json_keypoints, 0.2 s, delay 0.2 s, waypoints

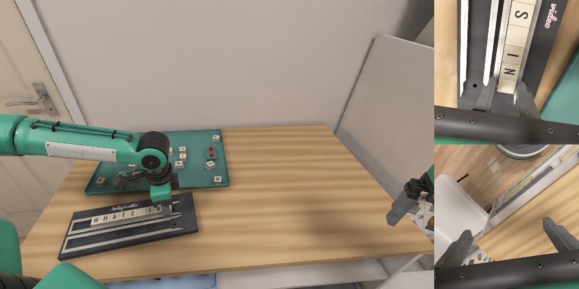R 454 -211 231, 0 0 -100, 0 100 0, 110. L 411 328 40, 0 0 -100, 79 61 0, 32. Base. Head 25 38. Camera 133 37 555, 72 33 -61, 42 -91 0
{"right": {"points": [454.4, -211.4, 350.6, 454.1, -276.4, 230.6, 454.1, -146.4, 230.6]}, "left": {"points": [410.6, 328.2, 159.6, 431.2, 344.1, 39.6, 390.2, 312.5, 39.6]}, "base": [0.0, 0.0, 0.000], "head": [0.435, 0.655]}

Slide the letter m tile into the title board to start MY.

{"right": {"points": [454.2, -211.7, 350.5, 454.1, -276.7, 230.5, 454.1, -146.7, 230.6]}, "left": {"points": [423.2, 322.6, 188.3, 443.5, 338.5, 68.3, 402.2, 307.4, 68.3]}, "head": [0.433, 0.655]}
